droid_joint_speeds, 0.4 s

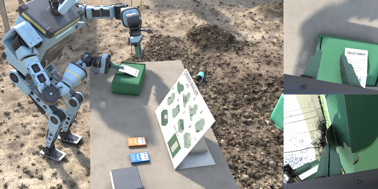R joints 74 22 -61 121 -17 -71 149, 577 -21 909, 95 26 -16, -15 -5 -99, 0. L joints 129 20 -82 74 85 -91 66, 640 92 960, 22 -7 -97, 19 -98 11, 36. Torso joints 327. Base. Camera 1399 -1551 1948, -33 74 -58, 91 42 1

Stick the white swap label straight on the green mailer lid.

[-0.04, 0.00, -0.01, -0.01, -0.05, 0.02, 0.02, 1.00, -0.05, -0.80, -0.15, -1.01, -0.23, 0.02, -0.11, 0.67, 0.000, 0.000, 0.000, 0.000]
